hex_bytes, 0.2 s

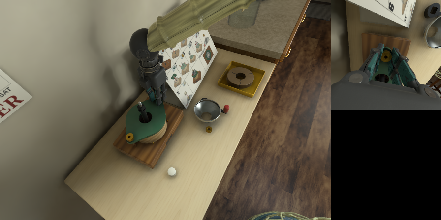R -92 535 440, 0 100 0, 79 0 -62, 23. Camera 675, -9 82 57, 99 12 0

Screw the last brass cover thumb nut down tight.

7FF8008007FF7FF924FFF
